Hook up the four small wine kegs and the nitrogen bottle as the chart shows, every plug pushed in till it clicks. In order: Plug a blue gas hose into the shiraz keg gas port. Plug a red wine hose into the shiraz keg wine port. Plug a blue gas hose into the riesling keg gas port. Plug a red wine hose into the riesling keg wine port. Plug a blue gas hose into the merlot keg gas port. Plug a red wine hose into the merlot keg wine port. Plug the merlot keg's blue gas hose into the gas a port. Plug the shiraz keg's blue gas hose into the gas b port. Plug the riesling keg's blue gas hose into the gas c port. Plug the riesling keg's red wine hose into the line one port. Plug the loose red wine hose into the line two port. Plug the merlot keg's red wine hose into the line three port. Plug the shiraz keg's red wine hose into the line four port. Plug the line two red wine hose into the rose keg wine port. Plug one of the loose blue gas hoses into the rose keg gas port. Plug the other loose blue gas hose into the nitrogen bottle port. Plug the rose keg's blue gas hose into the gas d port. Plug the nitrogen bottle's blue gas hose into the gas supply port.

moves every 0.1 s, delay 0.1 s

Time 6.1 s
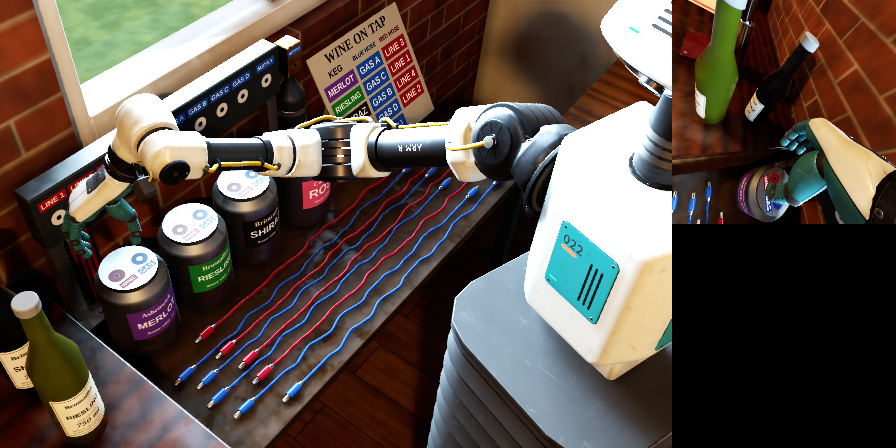C546 R414715443506600500402505479053t515512625i521579625m504582625r488582622l472581610e506696474

R518539491501520500500t500509500i500488500m500488500r500488500l500490499
R521538491501519501500t500509500i500495500m500490500r500495500l500491500
R525538492501520502500t500508500i500495500m500495500r500495500l500495500
R527539493501520503500t500504500m500497500r500496500l500498500
R529540495500520503500t500502499
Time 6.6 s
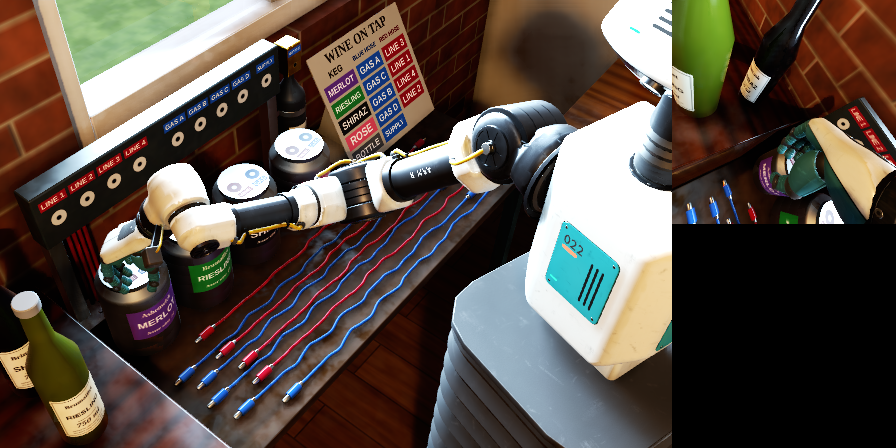C546 R423735439504600500401504515025t515526625i521567626m504567625r488569622l472568609e518711467

R530542497499519503500t501512497i500493498m500495499
R529545499499519503500t500501500i500500499m500499500
R525548502499519503500i500502500
R517551506498519502500
R510553509498517502500m500501500
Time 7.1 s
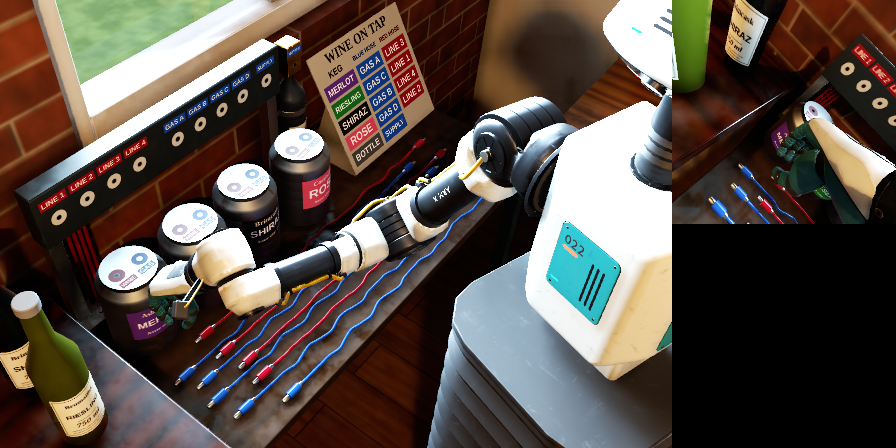C546 R436758439499600497412500547020t515529624i521565625m504565625r488566622l472568609e533723460

R502544509498514502500
R498531508498510501500
R497515504499506501500
hold
R501499499
